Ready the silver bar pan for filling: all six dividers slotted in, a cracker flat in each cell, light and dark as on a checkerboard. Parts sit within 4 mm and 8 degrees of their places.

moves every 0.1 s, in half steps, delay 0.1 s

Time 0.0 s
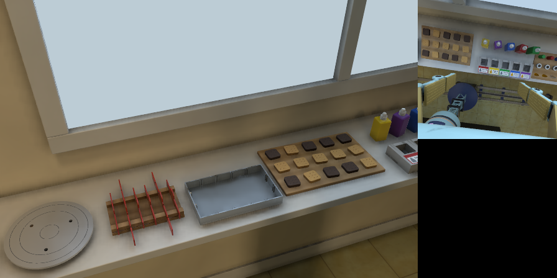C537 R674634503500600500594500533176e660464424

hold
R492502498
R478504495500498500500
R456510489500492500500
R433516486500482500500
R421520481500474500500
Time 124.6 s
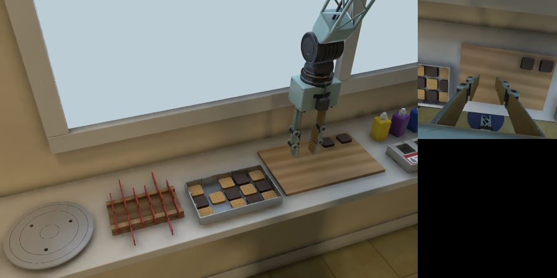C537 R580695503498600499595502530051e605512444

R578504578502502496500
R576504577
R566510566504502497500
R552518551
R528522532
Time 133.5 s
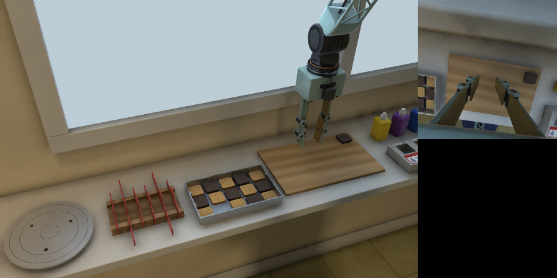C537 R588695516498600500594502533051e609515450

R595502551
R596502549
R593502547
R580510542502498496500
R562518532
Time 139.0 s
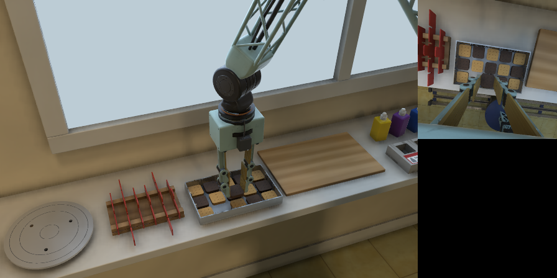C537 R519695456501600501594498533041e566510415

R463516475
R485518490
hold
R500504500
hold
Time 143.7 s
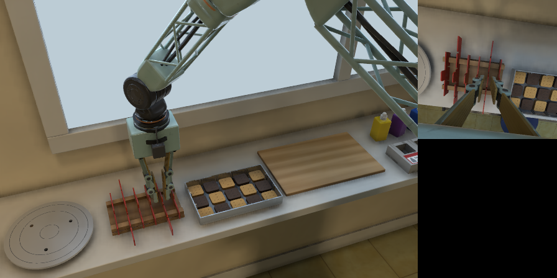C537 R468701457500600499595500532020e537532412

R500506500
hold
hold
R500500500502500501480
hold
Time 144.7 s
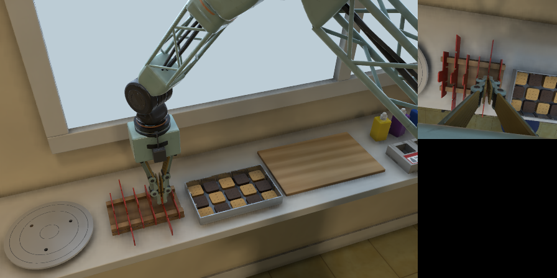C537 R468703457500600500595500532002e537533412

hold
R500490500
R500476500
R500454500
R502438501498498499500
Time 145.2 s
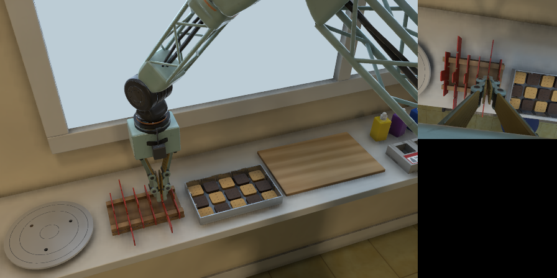C537 R468699457500600501595500532002e538531412

R514432503498494499500
R525438509498488499500
R533460511498478499500
R537478511498468499500
R539492512500464500500
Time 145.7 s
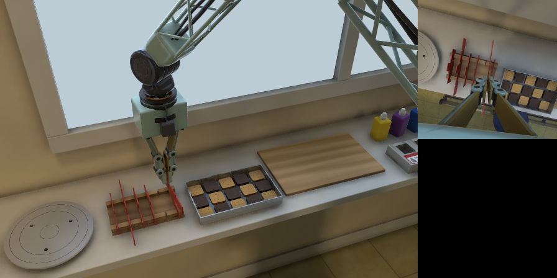C537 R474685459499600500589501545002e546521409

R539494512500464500500
R539498512500464500500
R538498514501464498500
R539498512501464498500
R537500511500464500500
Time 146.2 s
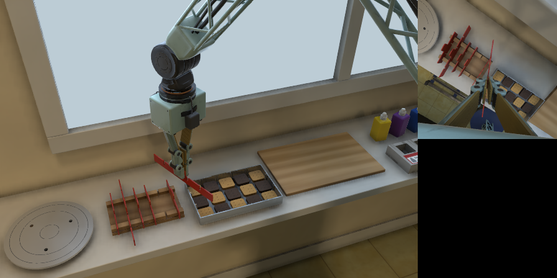C537 R484683462498600500568501573002e553517411

R539502512500464500500
R539500512500464500500
R537500511500464500500
R539500512500464500500
R539500512500464500500
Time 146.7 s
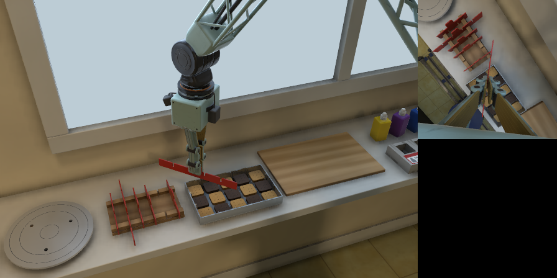C537 R495684465497600499539502592002e559514414

R539500512501464498500
R539498512501464498500
R539500512500464500500
R537502511502462501500
R537502511502462501500
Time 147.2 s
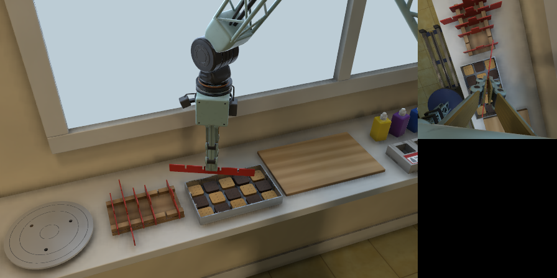C537 R506684469497600499504502600002e565511416

R537504511500464500500
R536510513500466500500
R539524512501470498500
R537534511503474499500
R521532507502486501500
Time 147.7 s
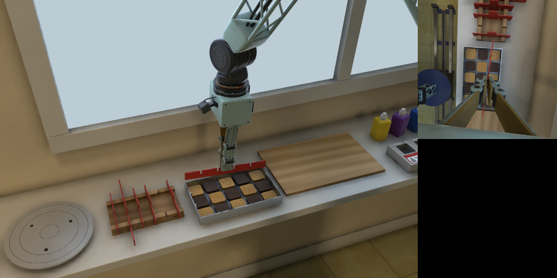C537 R516688472496600498472501596002e570510420

R508522502501496498500
R502512501
R500504500
hold
hold
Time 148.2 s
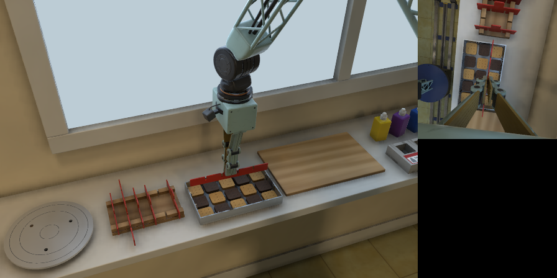C537 R518692473497600499468500595002e569513423

R500500500499500502500
hold
hold
R501510498
R501522498
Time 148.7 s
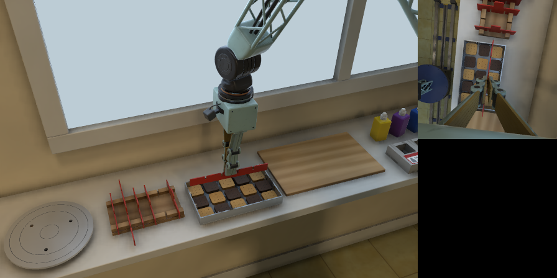C537 R518692473496600498468500595002e569512423

R498526499
R500520500
R502514501
R504514502
R502514501
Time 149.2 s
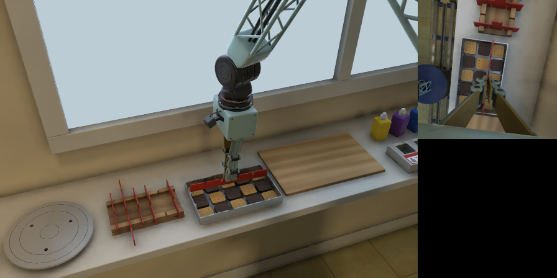C537 R518698473496600498468500595002e567516425

R500514500
R498516499502500496500
R496520500503500495500
R496522500503500495500
R500518500
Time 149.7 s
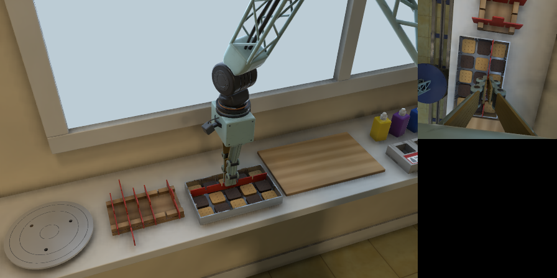C537 R518702473499600499468500595002e564519427

R501512498
hold
hold
R500502500500500500510
R500502500500500500508
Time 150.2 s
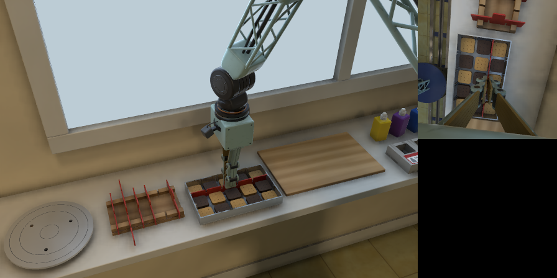C537 R518704473500600500468500595002e563520427

hold
hold
hold
hold
hold
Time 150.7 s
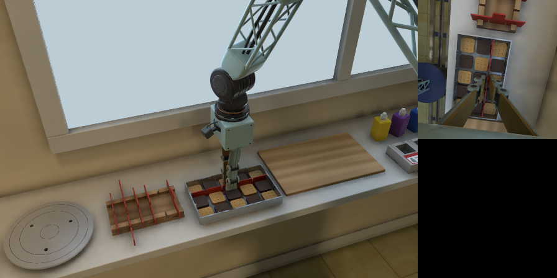C537 R518704473500600500468500595014e563520427

hold
R500486500
R498470499
R496454498
R489448496500502500506
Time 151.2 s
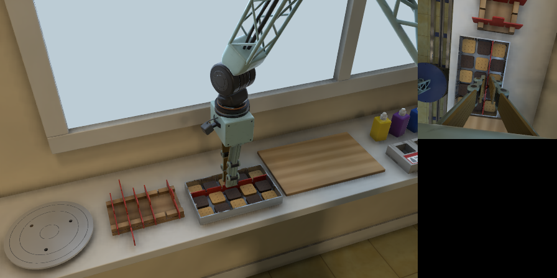C537 R518700472499600500468500595014e564518426

R467456489498510499500
R445472483498518499500
R439488482500528500500
R444494481500534500500
R445500483500536500500
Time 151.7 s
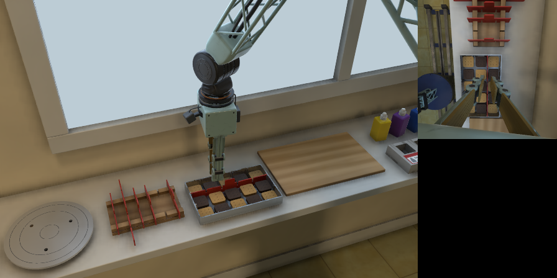C537 R506691469500600500484500599020e562515419

R448504483499536502500
R448500483499536502500
R447500484499536502500
R448500483499536502500
R450500484501536503500
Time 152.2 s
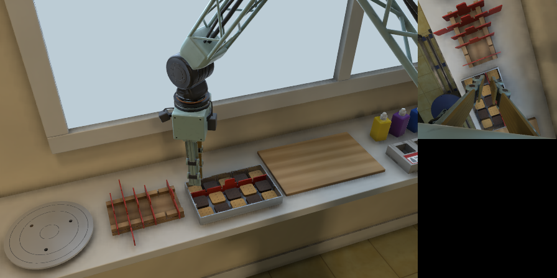C537 R492691464501600500519500598020e554519415

R448500483501536503500
R448502483500536500500
R450500484500536500500
R447500484501536503500
R450500484499536502500
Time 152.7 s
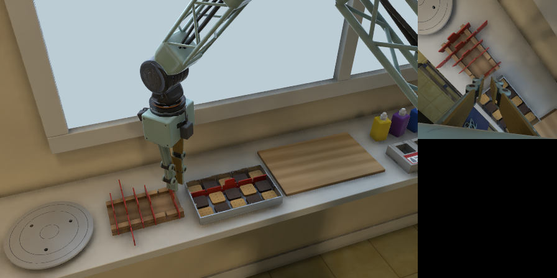C537 R478691459501600500552499585020e546523412

R448502483499536502500
R447500484501536503500
R448498483501536503500
R448500483499536502500
R450502484499536502500
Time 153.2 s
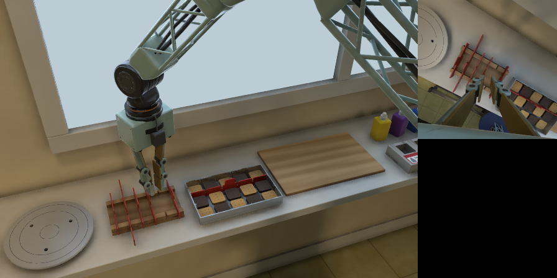C537 R463691455501600500578499562020e539528408

R448500483501536503500
R446502482501534503500
R441506483501528503500
R440508480499520502500
R459510484499510502500
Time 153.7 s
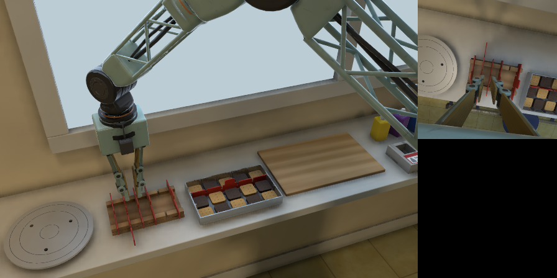C537 R448692450501600500594499535020e531535405

R481514494
R496508500501500503500
R500502500
hold
hold
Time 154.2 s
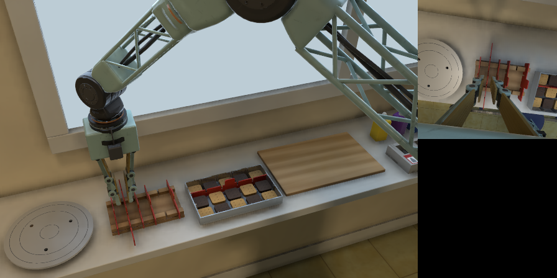C537 R444694448500600500595500532020e527539404

R500510500
R500520500
R500534500
R500540500
R500532500
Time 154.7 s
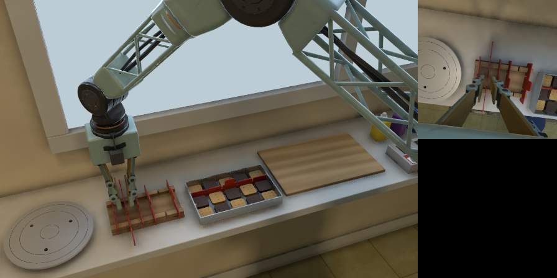C537 R444699448500600500595500532020e526540405

R500518500
hold
hold
hold
R500500500500500500480
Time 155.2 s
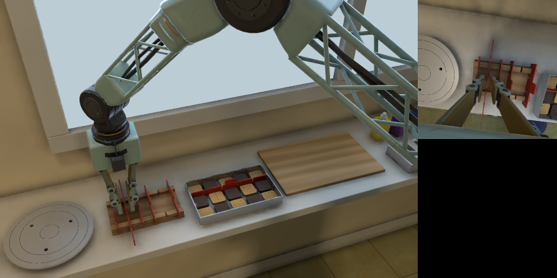C537 R444703448500600500595500532020e525543406

hold
hold
hold
hold
hold
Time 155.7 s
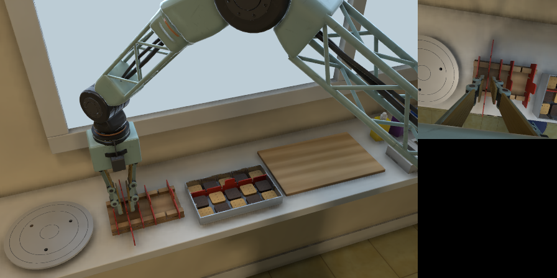C537 R444703448500600500595500532016e525543406

hold
hold
hold
hold
R500490500
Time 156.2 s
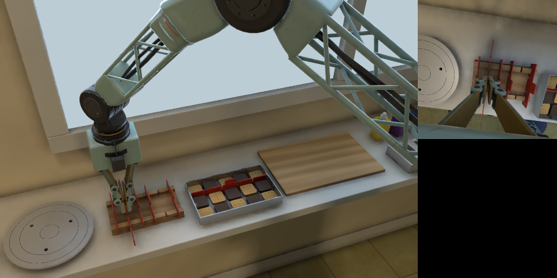C537 R444703448500600500595500532002e525543406

R500478500
R500458500
R502442501
R511432501500498500500
R523436504498494499500
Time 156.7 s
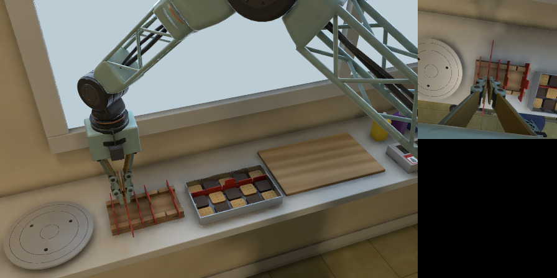C537 R444692449499600500595500533002e527538404

R542454507498484499500
R559474510498472499500
R563488510500468500500
R559492510500466500500
R557498509499464497500
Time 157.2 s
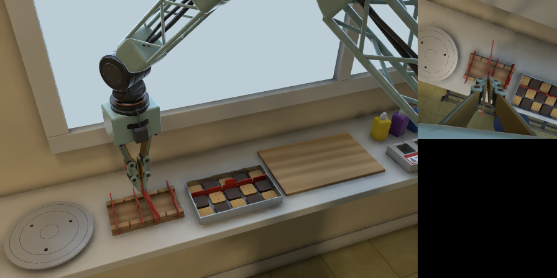C537 R458683451497600500585502552002e538526404

R556500510499464497500
R556502510499466497500
R557500509501466498500
R557498509501464498500
R558498507500464500500
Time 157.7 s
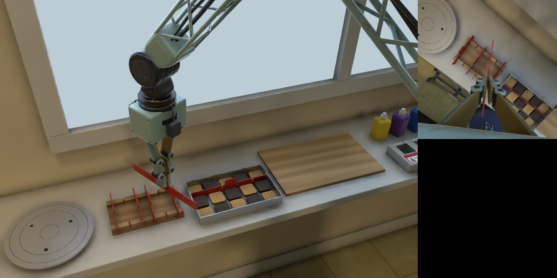C537 R473683453498600500562502578002e547519406

R557500509500466500500
R557500509501466498500
R554500509499466497500
R554500509499466497500
R557500509500464500500
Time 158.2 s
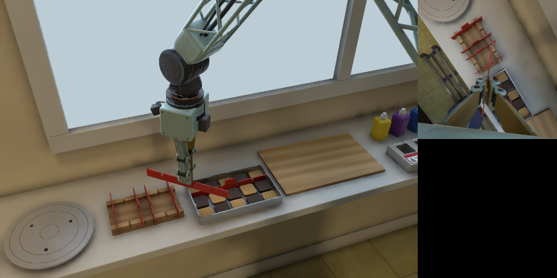C537 R489683456497600499533502594002e555513408

R557500509500464500500
R559498510501466498500
R557500509501466498500
R555500508501464498500
R556502510502464501500
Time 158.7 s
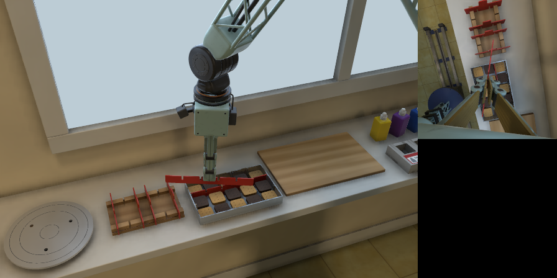C537 R505684458496600499499501600002e564508410

R557504509500466500500
R557508509501468498500
R554524509501474498500
R549536507501482498500
R528534504501490498500
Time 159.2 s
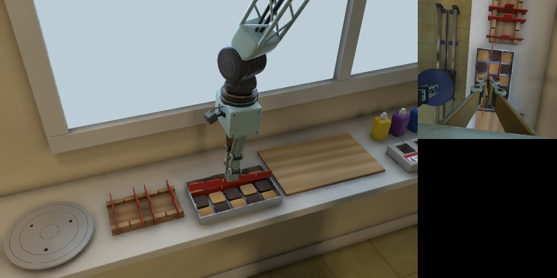C537 R520687461495600498470500595002e572506414

R509522500
R500510500
hold
R500500500
hold
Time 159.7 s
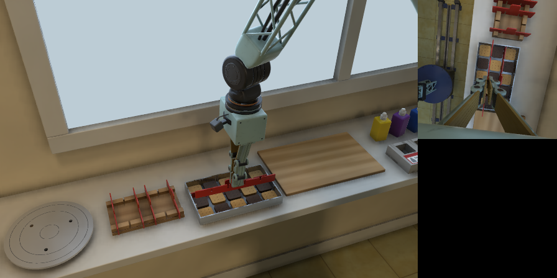C537 R522692461496600499467500594002e571508417

hold
hold
hold
R499510502
R499520502
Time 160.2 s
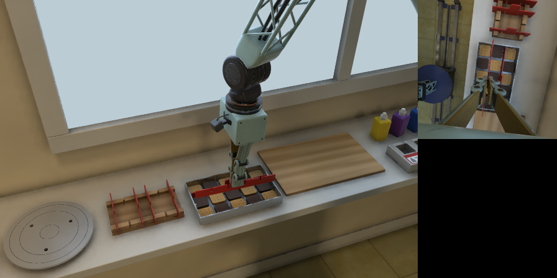C537 R522692461496600499467500594002e571508417

R499524502
R500520500
R503516499
R504514500
R502512501
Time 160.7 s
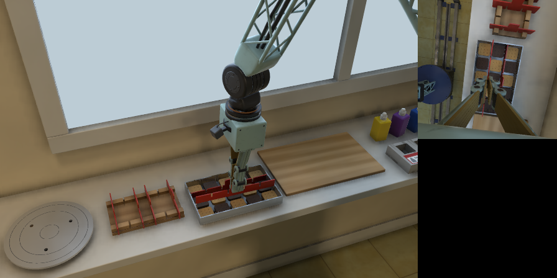C537 R523697461496600499467500594002e568511419

R500514500
R498518499502500496500
R496520498503500495500
R496522498503500495500
R500518500
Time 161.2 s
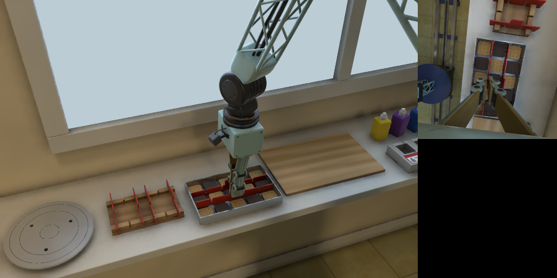C537 R522702461499600500467500595002e565514421

R500510500
hold
R498502499
hold
R500502500498500499510
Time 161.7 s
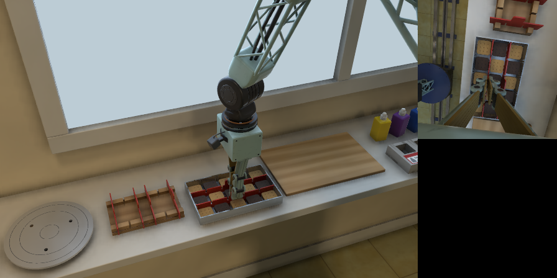C537 R522704461499600500467500595002e563516421

R500502500500500500508
R500502500500500500500
hold
hold
hold
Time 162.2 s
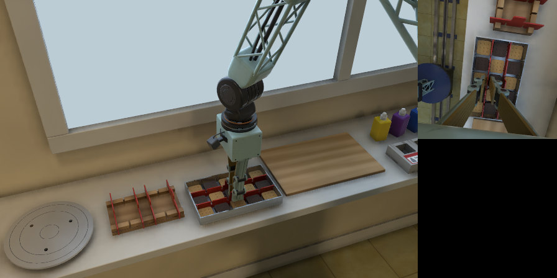C537 R522704461500600500467500595014e563516422

hold
hold
R500486500
R500472500
R498456499
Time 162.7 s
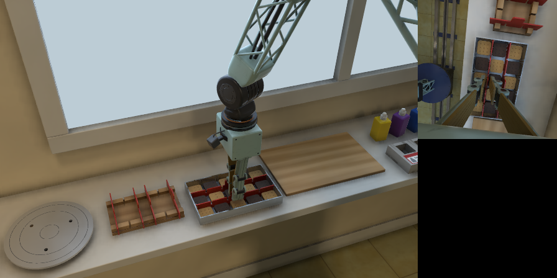C537 R522702461500600500467500595014e563515421

R490448501500502500506
R478456499500512500500
R463474500500522500500
R462490499498530499500
R466496499498534499500
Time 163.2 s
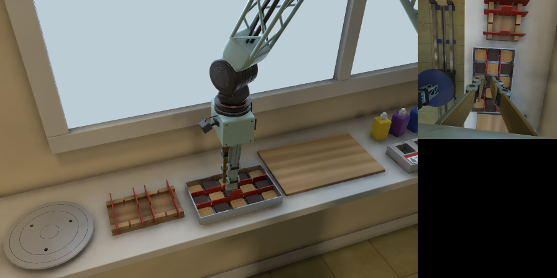C537 R516692461499600500479500598020e566510415

R469498499500536500500
R469498499500536500500
R469498499500534500500
R468500500501534503500
R469500499501536503500
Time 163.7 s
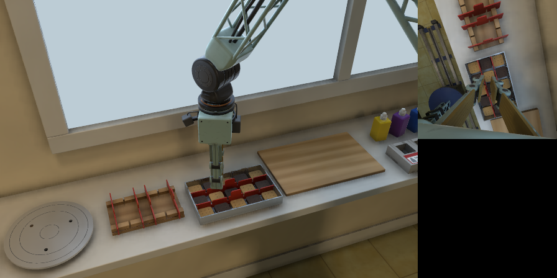C537 R507691461500600500513500599020e562512414

R470500500499536502500
R469502499500534500500
R469500499500534500500
R469500499502536501500
R470500500499536502500
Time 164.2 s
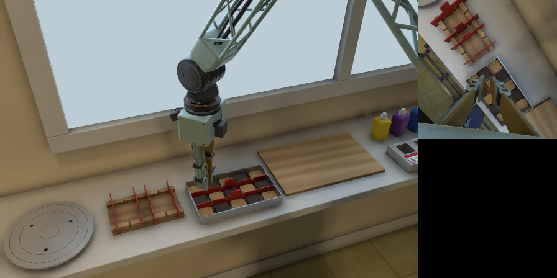C537 R499691460500600500546500589020e557515413

R469500499499534502500
R470500501500534500500
R469500499502534501500
R469500499501536503500
R470500500499536502500
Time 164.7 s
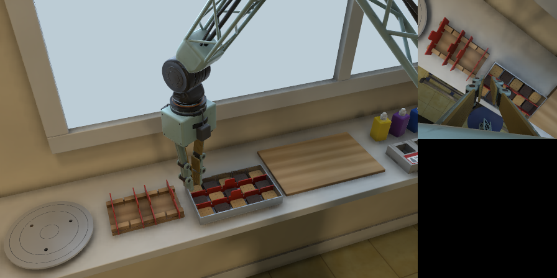C537 R490691460500600500573500569020e553518413

R468502500500534500500
R469502499500534500500
R467502498502534501500
R463502500501532503500
R460506498501526503500
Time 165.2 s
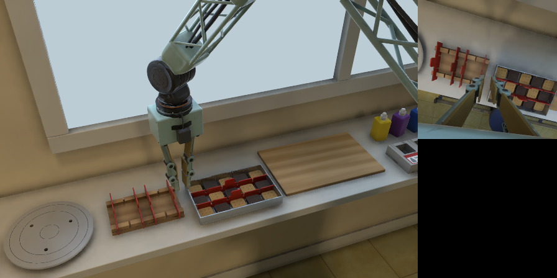C537 R482692460501600500591500541020e548522412

R470510500500514500500
R483514498
hold
hold
R500498500501500503500
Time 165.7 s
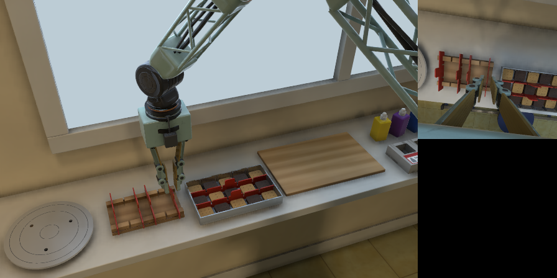C537 R476694459501600500595499532020e544526412

hold
R500500500
R500502500
R502510501
R502520501500498500500
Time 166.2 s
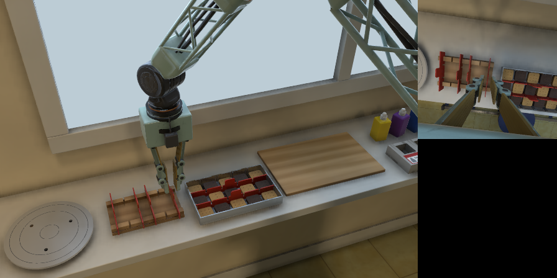C537 R476694460500600500595500532020e544525412

R500534500
R500540500
R500534500
R500518500
R498506499
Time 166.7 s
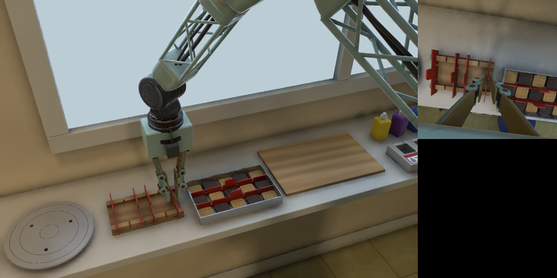C537 R476702460500600500594500533020e541530415

hold
hold
R502500501500500500480
hold
R500500500
hold
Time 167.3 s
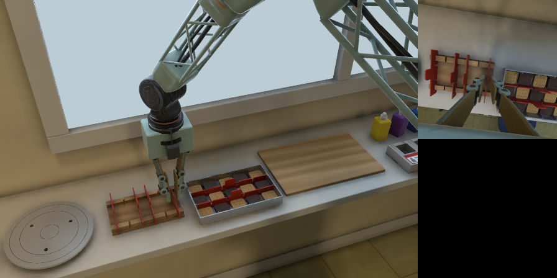C537 R476703460500600500594500533012e541530415

hold
hold
hold
hold
R500490500
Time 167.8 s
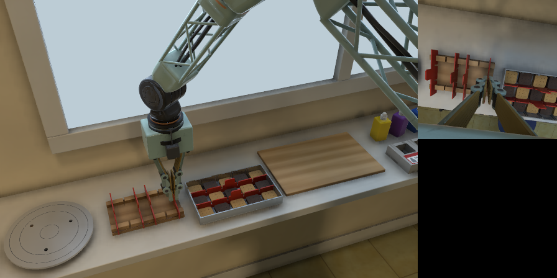C537 R476703460500600500594500533002e541530415

R500480500
R500460500
R502444501
R509434500
R520436504
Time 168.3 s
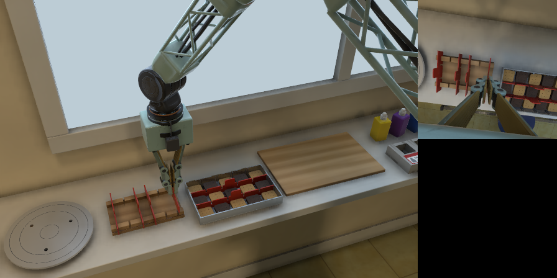C537 R476695460500600500594500533002e544525413

R551452510500500500500
R578468516
R594486520502500501500
R600496521503500499500
R602500522
